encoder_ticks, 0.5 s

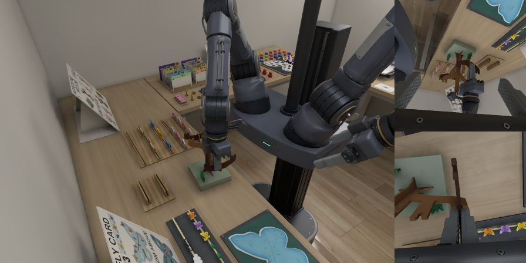R joints -39 52 -5 96 -17 45 61, 417 52 135, 0 1 -100, 21 98 1, 3. L joints -8 -7 -52 112 18 80 -125, 282 329 313, 18 -66 -73, 97 26 0, 110. Torso joints 579. Base. Camera 816 547 731, -45 -68 -58, -82 57 -4
1609,2637,1989,3139,1852,2560,2738,3,1959,1973,1459,3328,2254,2956,628,110,579,0,0,2048

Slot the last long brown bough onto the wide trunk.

1610,2637,1989,3139,1852,2560,2737,21,1959,1973,1459,3327,2254,2956,629,110,578,0,0,2048
